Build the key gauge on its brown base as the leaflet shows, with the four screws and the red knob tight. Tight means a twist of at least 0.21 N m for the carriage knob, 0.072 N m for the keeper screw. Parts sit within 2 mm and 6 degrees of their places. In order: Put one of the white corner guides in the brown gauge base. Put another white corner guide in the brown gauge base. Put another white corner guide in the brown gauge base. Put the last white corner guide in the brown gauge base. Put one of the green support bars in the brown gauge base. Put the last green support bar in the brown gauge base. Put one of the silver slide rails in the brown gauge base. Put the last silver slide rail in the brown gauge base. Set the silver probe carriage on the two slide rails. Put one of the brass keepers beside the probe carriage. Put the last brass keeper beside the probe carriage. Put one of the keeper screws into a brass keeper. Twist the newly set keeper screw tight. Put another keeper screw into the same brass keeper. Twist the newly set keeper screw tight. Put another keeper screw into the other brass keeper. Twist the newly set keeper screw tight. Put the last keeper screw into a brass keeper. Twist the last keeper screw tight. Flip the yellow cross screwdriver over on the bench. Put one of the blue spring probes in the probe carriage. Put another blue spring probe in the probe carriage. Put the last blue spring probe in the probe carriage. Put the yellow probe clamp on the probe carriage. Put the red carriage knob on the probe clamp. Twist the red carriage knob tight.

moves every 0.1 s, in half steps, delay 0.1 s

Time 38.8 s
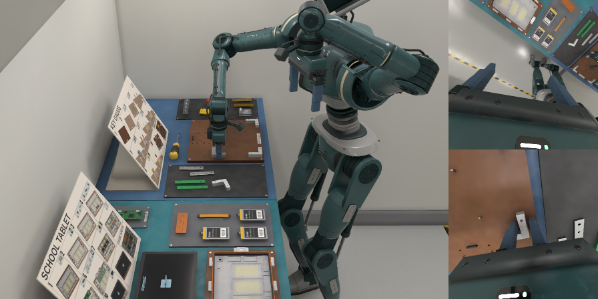C532 R495777677500600500499500400026e502689744 L552653548500600501465500594110e619632543

R501456492
R502446480500506500500
R506458452500534500500
R513480423500564500500
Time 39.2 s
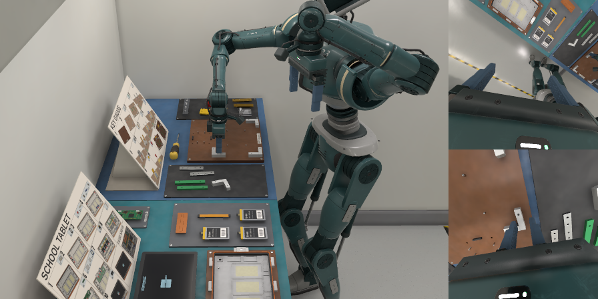C532 R495768675500600500495500400026e501686744 L552653548500600501465500594110e619632543

R515494403500580500500e484522414
R515498397500580500500e486518406
R515500397500580500500
R515500399500580500500
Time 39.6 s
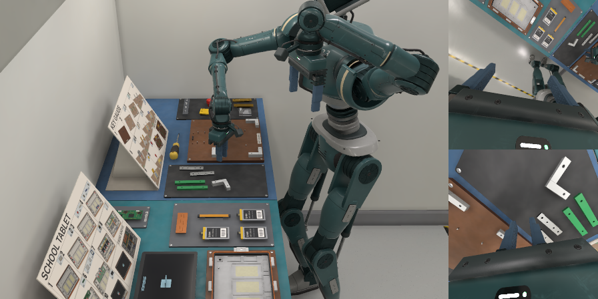C532 R498766654500600500443500418026e498689728 L552653548500600501465500594110e619632543

R515502399498580500500
R514502407498574500500
R510510429500556500500
R508518455500534502500
